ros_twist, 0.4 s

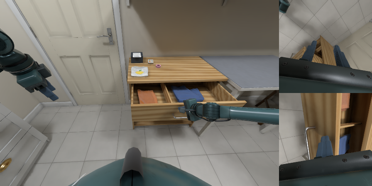R 496 -283 124, 67 18 -72, 69 19 69, 0. L 428 332 343, 20 -1 -98, 80 58 16, 49. Base. Head -3 41. Camera 111 -4 604, 75 -4 -66, -5 -100 0

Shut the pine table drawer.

right_twist: {linear: {x: 0.104, y: -0.003, z: -0.002}, angular: {x: 0.03, y: -0.12, z: -0.01}}
right_gripper: {position: 0.000}
left_twist: {linear: {x: 0.000, y: 0.000, z: 0.000}, angular: {x: 0.00, y: 0.00, z: 0.00}}
left_gripper: {position: 0.049}
cmd_vel: {linear: {x: 0.000, y: 0.000}, angular: {z: 0.000}}
head: {pan: 0.00, tilt: 0.00}
